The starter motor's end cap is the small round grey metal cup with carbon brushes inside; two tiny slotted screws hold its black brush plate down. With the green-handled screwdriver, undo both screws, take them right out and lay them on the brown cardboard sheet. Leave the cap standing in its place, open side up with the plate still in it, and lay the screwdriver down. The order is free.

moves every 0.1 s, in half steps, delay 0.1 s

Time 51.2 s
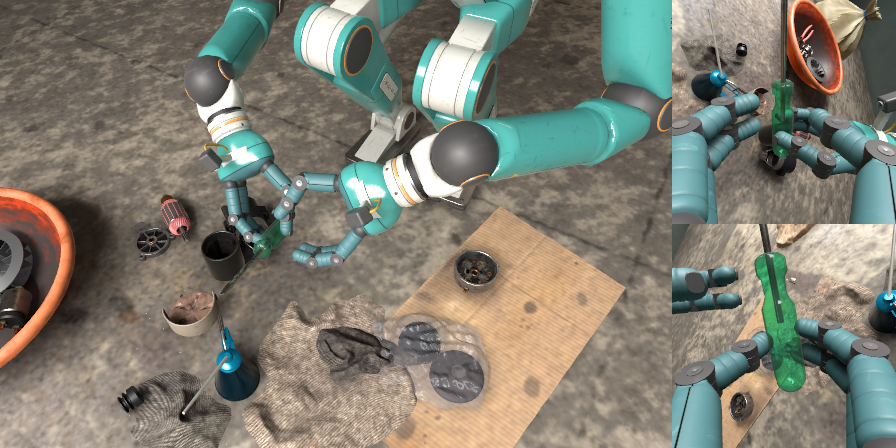C551 R475643369539557428416554498019t500482644i512517646m488520646e461617485 L483632359414551494454431556041t500530645i512472646m488472646e597614397

L463524497497488507500
L467520497e473508505
L475514497
L483510499
L491504501
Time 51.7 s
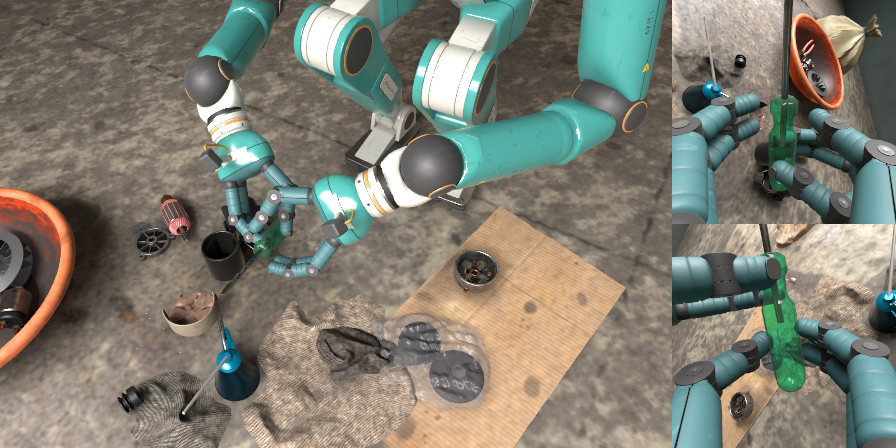C551 R475643369539557428416554498019t500482644i512517646m488520646e461617485 L475637358413549489454430554041t500530645i512472646m488472646e590616400

L497500499
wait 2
Lt500492500i500508500m500508500
Lt500488500i500511500m500511500
Ri500471485 Lt500488500i500511500m500511500
Lt500489500i500512500m500512500
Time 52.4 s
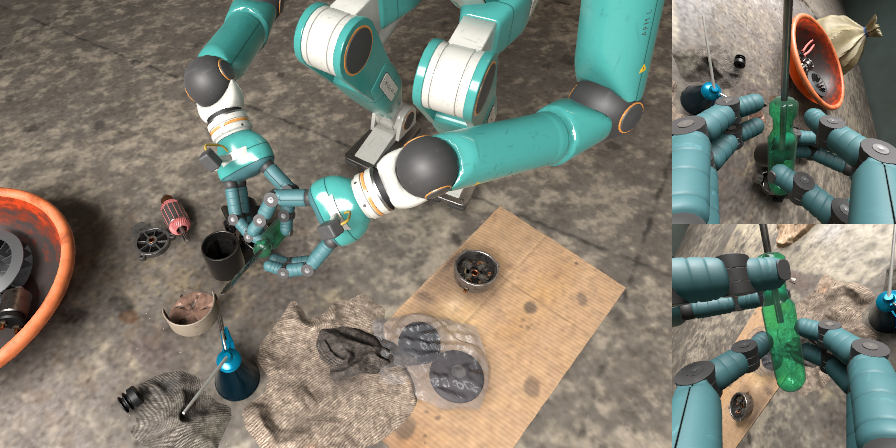C551 R475643369539557428416554498019t500482644i512517646m488520646e461617485 L474637358413549489453430554025t500521645i512479646m488479646e590616400

Lt500493498i500505499m500505499
Lt500484492i500513494m500511495
Lt500474485i500521490m500518491
Lt500473485i500523490m500519491
Lt500473485i500525489m500520491
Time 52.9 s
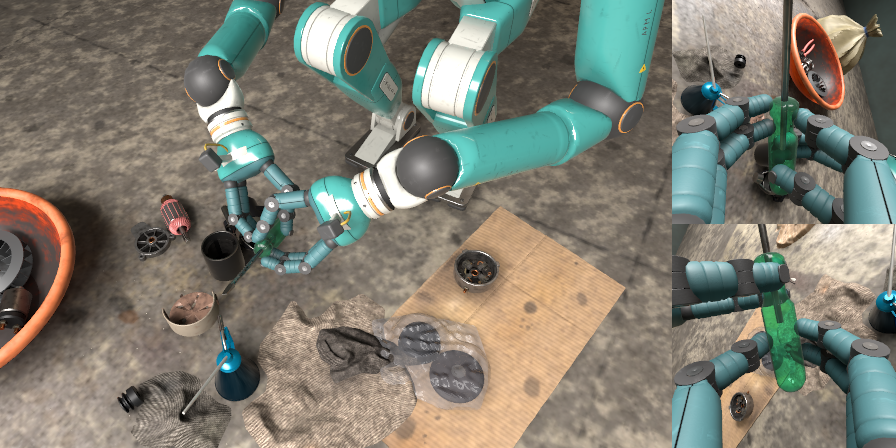C551 R475643369539557428416554498019t500482644i512516646m488520645e461617485 L475637358414549489453430554013t500514644i512483646m488486645e590616400

hold
hold
Li500526489
Rt500525488m500480492
hold
L500498500
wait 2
Rt500513495i500485494m500490497
Rt500501500i500499500m500499500
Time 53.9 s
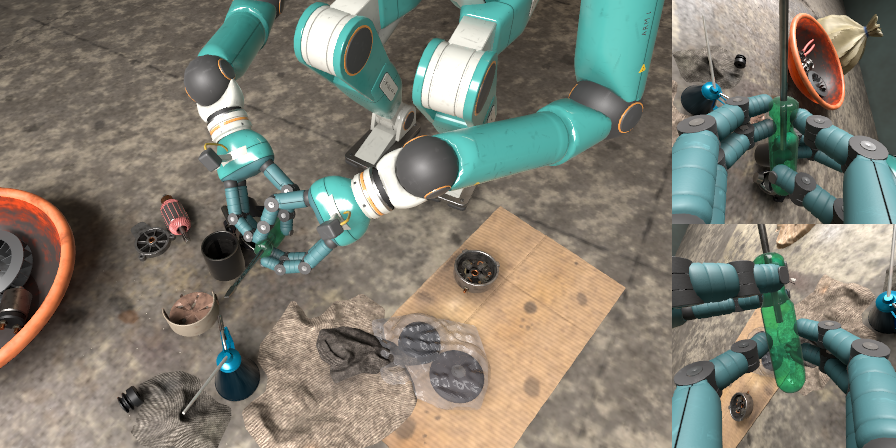C551 R475643369538557428416554498020t500481644i512516646m488519646e461617485 L474637358414549489453430554012t500514644i512483646m488486645e590616400

Rt500499500i500501500m500501500
Rt500498500i500503500m500503500 L500498500
Rt500498499i500504500m500504500
Rt500492500i500511500m500509500 Lt500475486i500527487
Rt500491500
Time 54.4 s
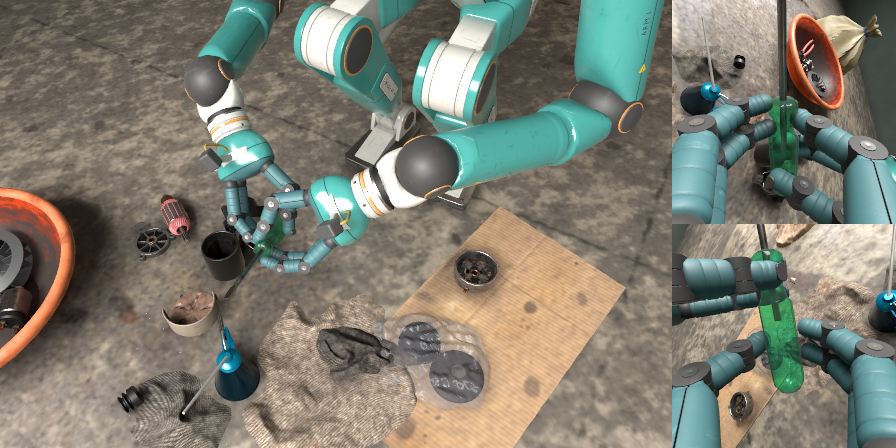C551 R475643369539558428416554498034t500474645i512525646m488526646e461617485 L474637358413549489454430554012t500514644i512483646m488487645e590616400

Rt500493501m500505501
Rm500503501
hold
R500500500i500501500
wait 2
L502502499507496500500
L503504498515492502500
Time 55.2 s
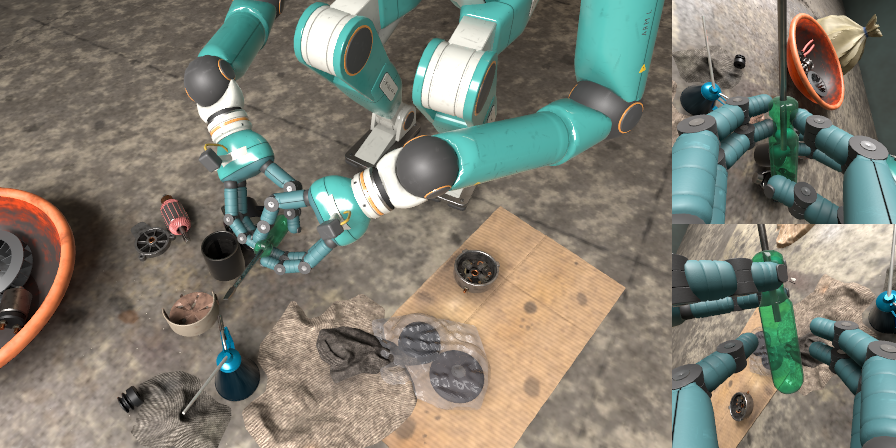C551 R475643369539557428416554498044t500469645i512530646m488530647e461617485 L475637358414549489453429552012t500514644i512483646m488487645e590616400

L505508497529486501500
L508512497540478500500
L509516499552472500500
L512520500560470502500
L512522500563468503500
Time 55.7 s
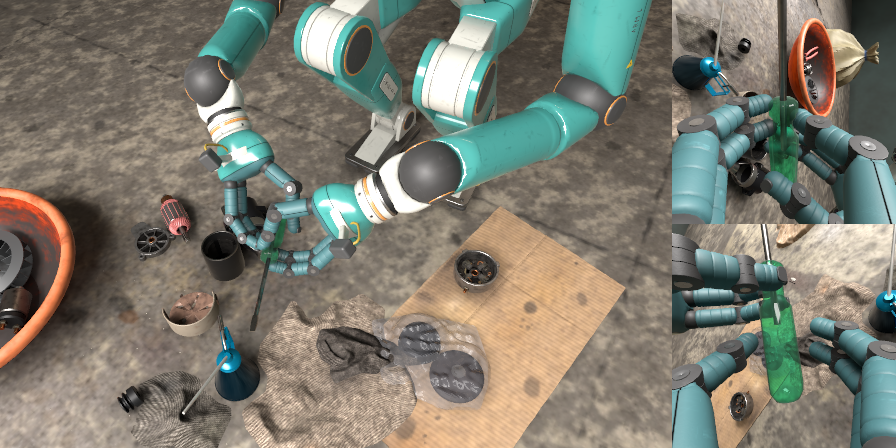C551 R475643369539557428416554498044t500469645i512530646m488530647e461617485 L476640357415551490448416515012t500514644i512483646m488487645e585617409

L512522504562468501500
L510520508564468500500e475502535
L511520510562468501500
L509518511555472501500
L507514512548476501500e467498537
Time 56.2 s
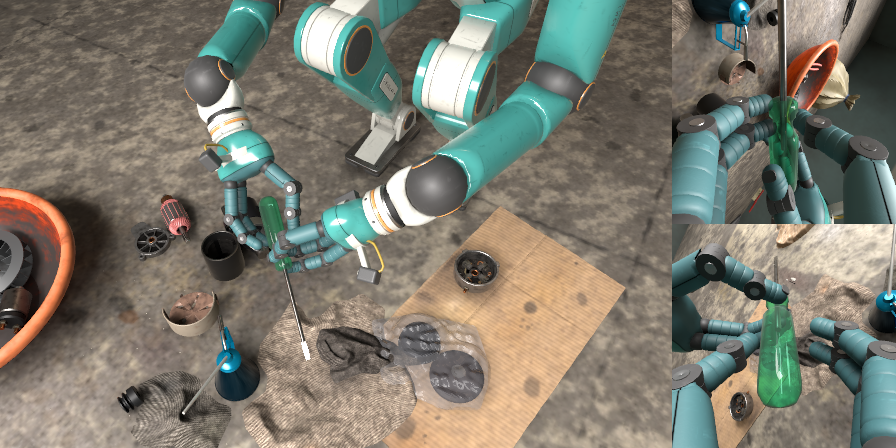C551 R475643369539557428416554498044t500469645i512530646m488530647e461617485 L480647360416554496456428447012t500514644i512483646m488487645e577618418

L505510508533482500500e465496534
L503506505519490500500e473496524
L501502502509496499500
Lt500475487i500528486m500519492
hold
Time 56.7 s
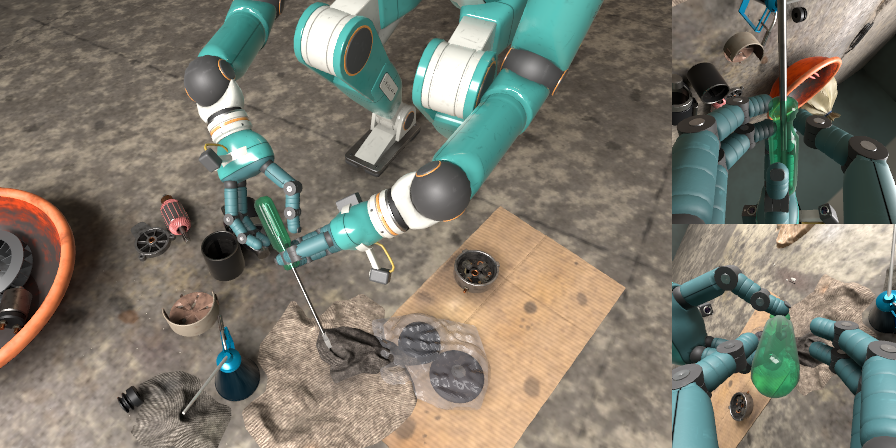C551 R475643369539557428416554498044t500469645i512530646m488530647e461617485 L481648361416554498462439431012t500514644i512483646m488487645e571617424

hold
R499498498504504495500t500502500i500499500m500498500
R501498497508506490500t500511497i500492498m500492498
R501496494511510484500t500503500i500498500m500498500
R501494494513514480500t500511497i500491498m500491498
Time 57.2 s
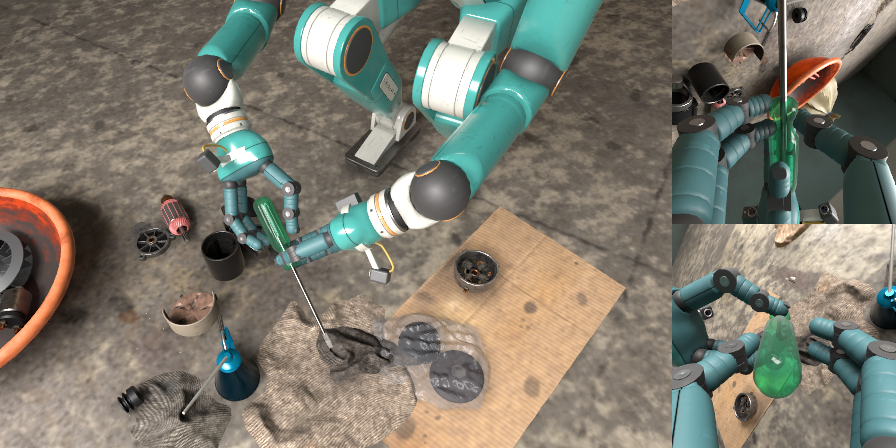C551 R475642368540558429420560505033t500475644i512525646m488525646e463617483 L481648361416554498462438431012t500514644i512483646m488487645e571617424

R500494496517516478500t500497501i500501501m500501501
R500494496518514479500i500501501
R498496494514510484500t500494502
R500496496509508487500t500498501
hold
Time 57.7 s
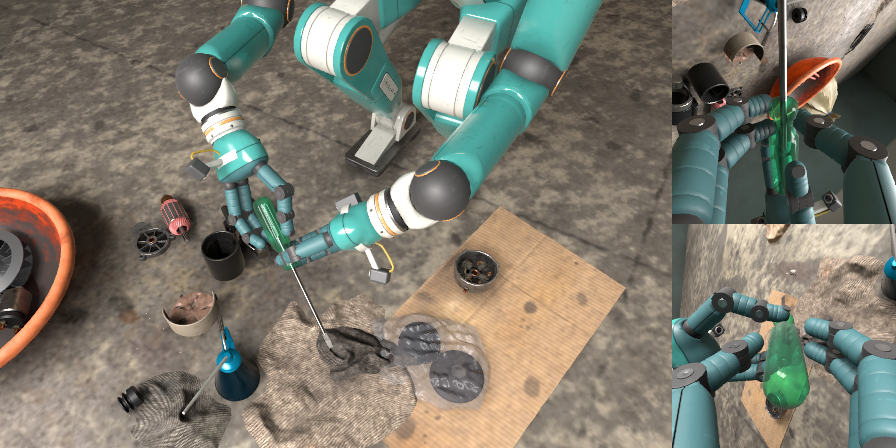C551 R475641367542560432432570521036t500473645i512525646m488526647e466618479 L480648361416554498462438431012t500514644i512483646m488487645e571617424

R500500500
R500500500500500500500
hold
Rt500504500i500496500m500496500
Rt500505500i500495500m500495500
Rt500505500i500495500m500495500
Rt500505500i500495500m500495500
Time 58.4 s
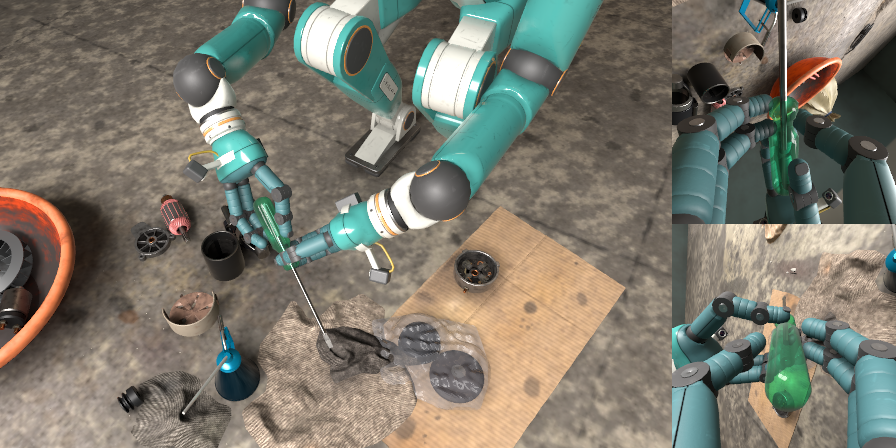C551 R475641367542560432434571522026t500478645i512521647m488521647e466618479 L481648361416554498462438431012t500514644i512483646m488487645e571617424

Rt500505500i500495500m500495500
Rt500505500i500495500m500495500 Lt500476488
Rt500505500i500495500m500498500
Rt500500499i500495500m500500499
Rt500499499i500495500
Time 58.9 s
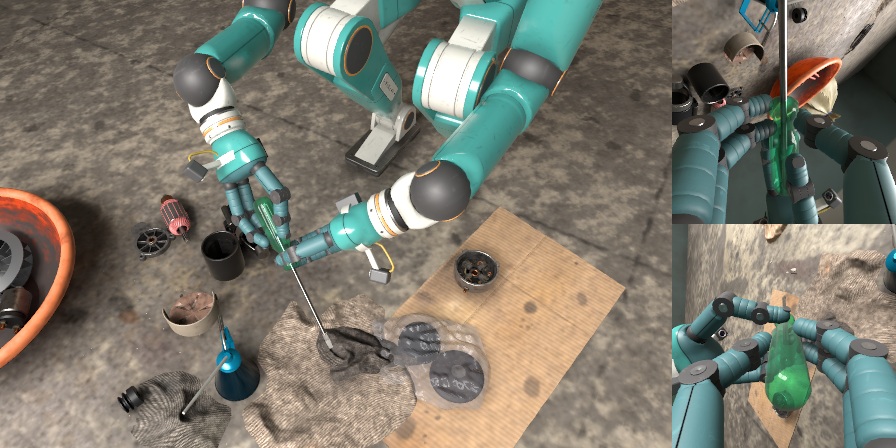C551 R475641367542560432434571522018t500482646i512515647m488519647e466618479 L481648361416554498462438431012t500514644i512483646m488487645e571617424

Rt500502500i500499500m500498500
Rt500514495i500493497m500490497
Rt500523490i500486493m500483494
Rt500523489i500484493m500482493
Ri500484493m500481493
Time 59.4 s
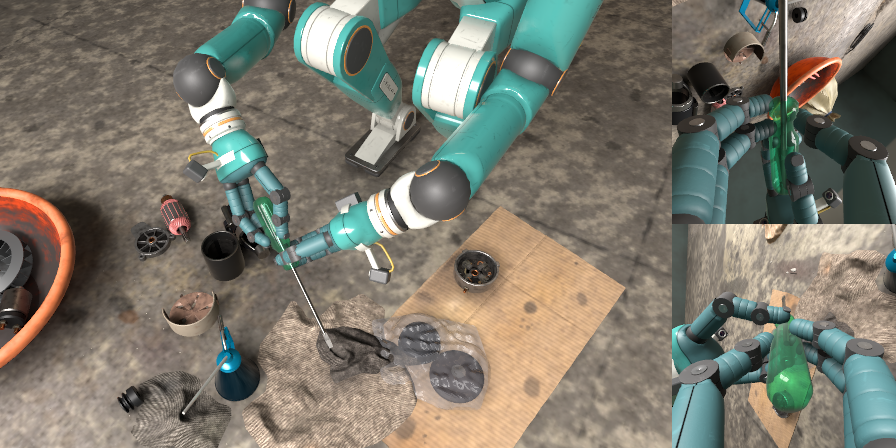C551 R475641367542560432434571523013t500485645i512512646m488518646e466618479 L481648361416554498462438431012t500514644i512483646m488487646e571617424

Rm500480492 Li500528485
Rt500522489
Rt500523489i500483493
Rt500524488i500483492m500479491 Lt500481492i500522490m500514494
Rm500478491 Lt500493497i500508497m500505498
Ri500482491 Lt500501500i500499500m500499500
Rt500525487m500477490 Lt500502500i500498500m500498500
Ri500481491 Lt500503500i500497500m500497500
R500500500t500526486 Lt500504500i500497500m500497500
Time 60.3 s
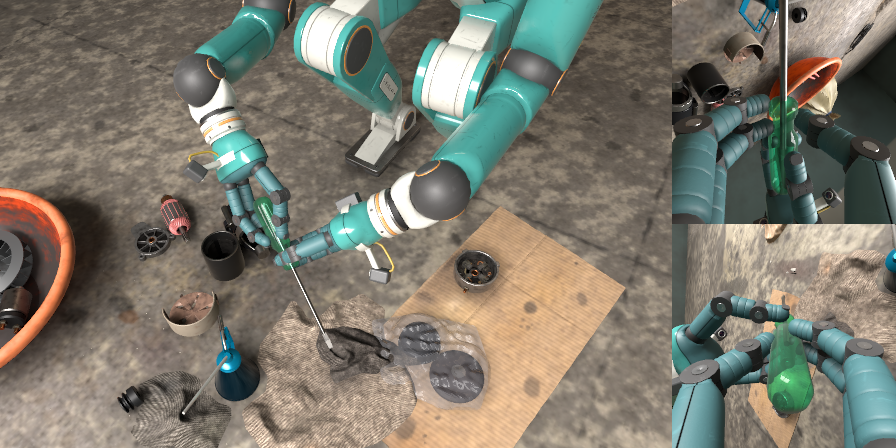C551 R475641367542560432434571523013t500485645i512512646m488518646e466618479 L481648361416554498462438431018t500517644i512480646m488484646e571617424

Rm500476489 Lt500509500i500493500m500490500
Rt500527486i500480491m500475489 Lt500508501i500495500
Rt500527485i500480490 Lt500506501
Rt500528485i500479490m500474488
hold
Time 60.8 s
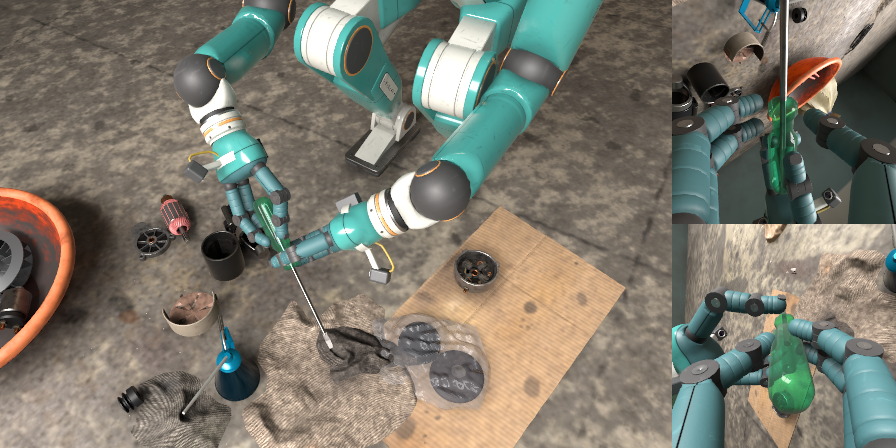C551 R475641367542560432434571522013t500485645i512512646m488518646e466618479 L481648361416554498462438431036t500527645i512474646m488474646e571617424

Lt500501500
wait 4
L500502500
hold
hold
hold
L510494501t500509500i500491500m500491500
L522486501t500517500i500482500m500483500
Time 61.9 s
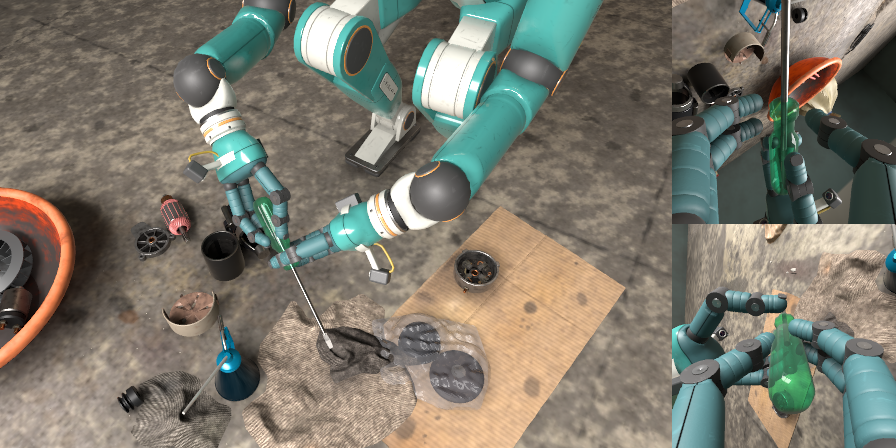C551 R475641367542560432434571522013t500485645i512512646m488518646e466618479 L481648361416554498462438431040t500529645i512472646m488472646e572617424

L539476501t500524500i500476500m500476500
L558466501t500526500i500473500m500474500
L575460500495504503500t500520500i500479500m500479500
L586460498486510504500
L581476494474518507500
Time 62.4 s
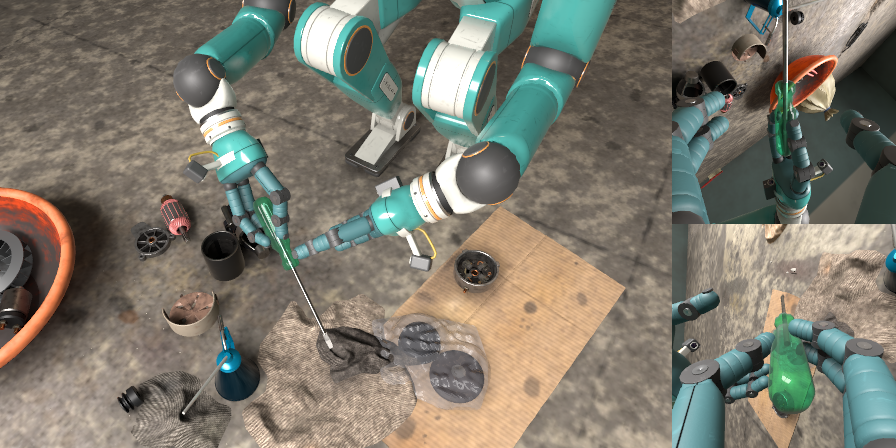C551 R475641367542560432434571522013t500485645i512512646m488518646e466618479 L501638361415553498459433438106t500562646i512439647m488439647e584616426

L572496490464526511500t500502500
L561512488458532512500
Rt500527485m500473487 L551518487455532512500
L545522488455530512500
L545524488455532512500
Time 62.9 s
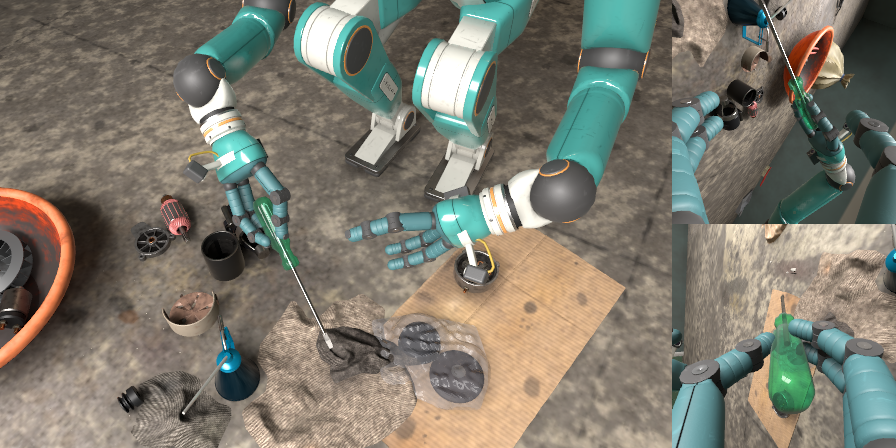C551 R475641367542560432434571522013t500485645i512512646m488518646e466618479 L514641358411545503456413477108t500563646i512438647m488438647e602613422

L544522487455532512500
L544522487455532512500
L544522487455532512500
L544522487455532512500
L544520487455530512500e507498474
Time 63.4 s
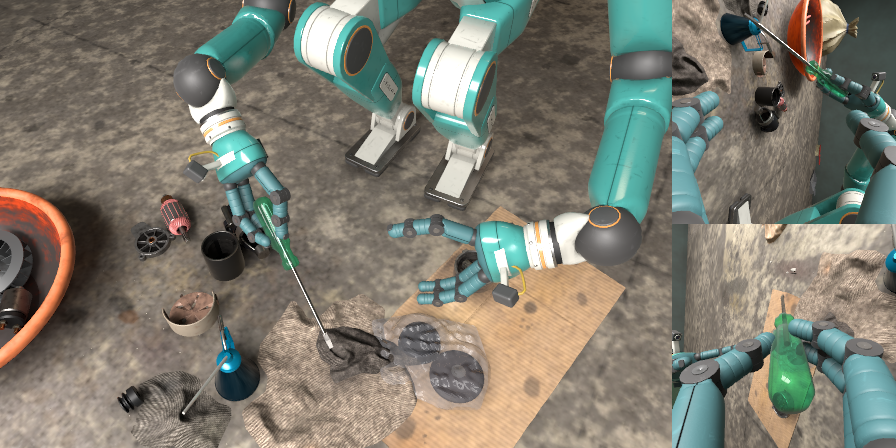C551 R475641367542560432434571522013t500485645i512512646m488518646e466618479 L528647355409538515468411532108t500563646i512438647m488438647e609610414

L544520487454530510500
L544522487454532510500
L544522487457532511500
L542522488455532512500
L542522488455532512500
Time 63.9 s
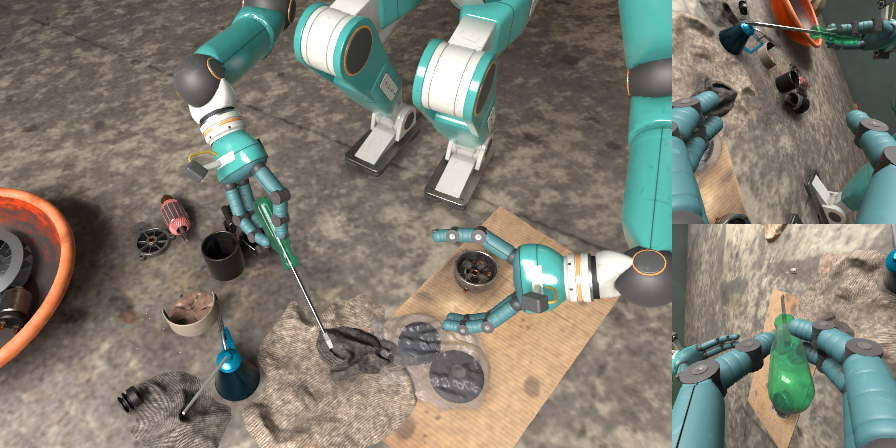C551 R475641367542560432434571522013t500485645i512512646m488518646e466618479 L538652352410537525490428569108t500563646i512438647m488438647e611609406

L544520487454532510500
L544520487454532510500
L544522491457532511500
L543524494458532512500
L544528498458534512500
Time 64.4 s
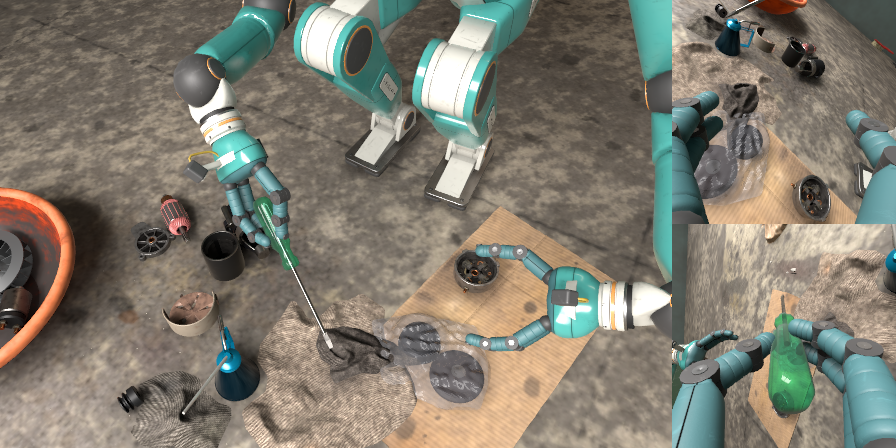C551 R475641367542560432434571522013t500485645i512512646m488518646e466618479 L551658350415540535520463591108t500563646i512438647m488438647e613607396

L544532505460536511500
L543536515461540510500
L541542528466542510500
L539548546475542509500
L537556562483544506500
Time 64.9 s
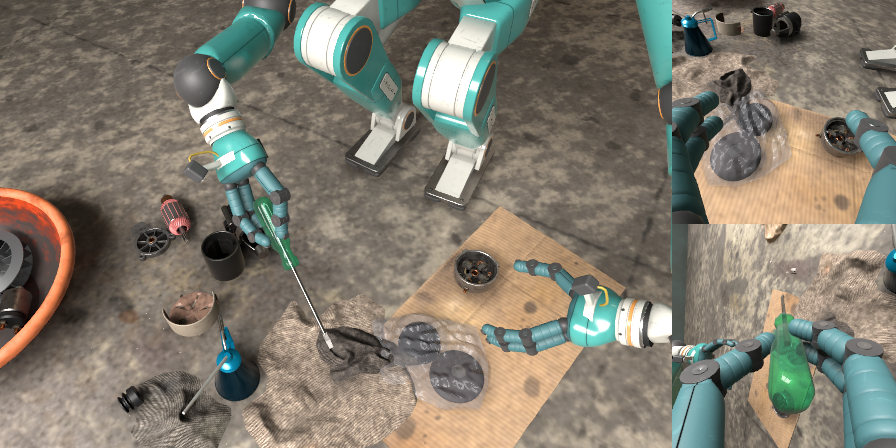C551 R475641367542560432433571522013t500485645i512512646m488518646e466618479 L562669356427545551556496583108t500563646i512438647m488438647e614605390

L529558572490542504500
Rt500527486i500480490m500472486 L521558579496540500500
L513556584499536498500
L503554583499530498500
L488544574500518500500
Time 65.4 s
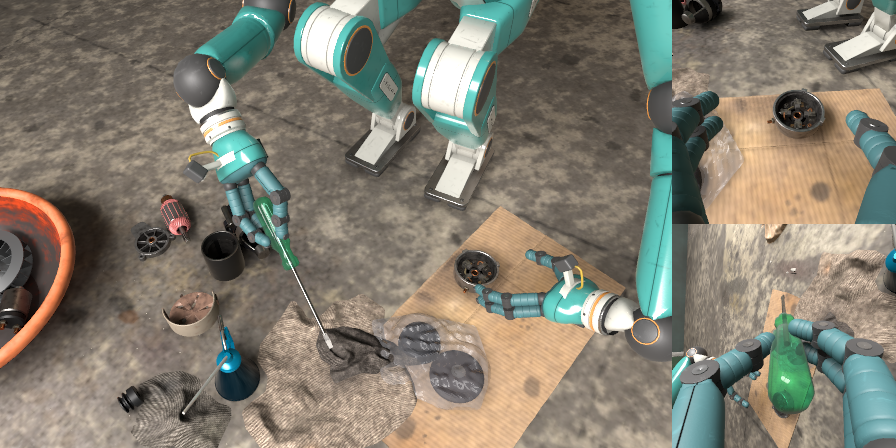C551 R475641367542560432433571522013t500485645i512512646m488517646e466618479 L568685378448547571581500559108t500563646i512438647m488438647e610608391

L476534563500508500500
L476522544
L483512525
L490506511
hold
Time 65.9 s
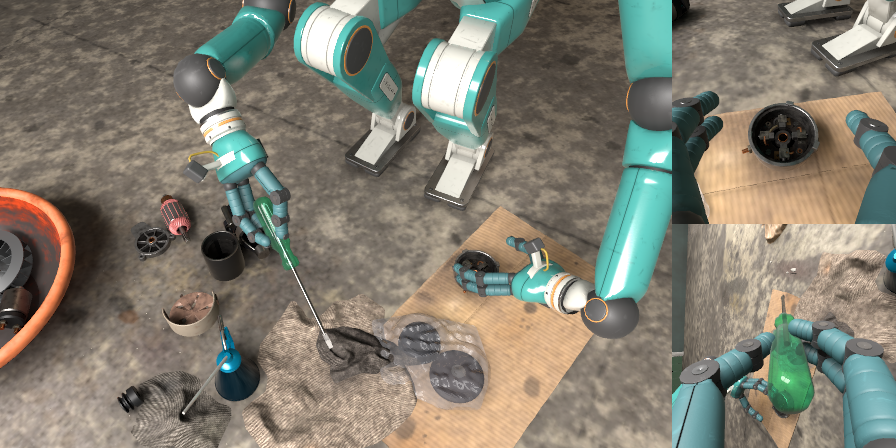C551 R475641367542560432434571522013t500485645i512512646m488517646e466618479 L563690389450547573583500556108t500563646i512438647m488438647e607610396

hold
hold
L501508502
L499518506
L495536510
L496550512
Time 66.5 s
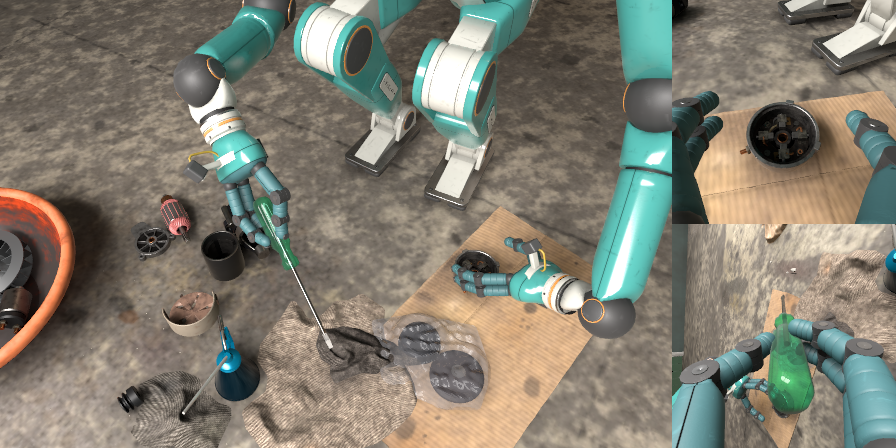C551 R475641367542560432433571522013t500485645i512512646m488517646e466618479 L563693390450547573583500556108t500563646i512438647m488438647e604611395

L496552509
L498546504
L500534500
L500522500
L500512500
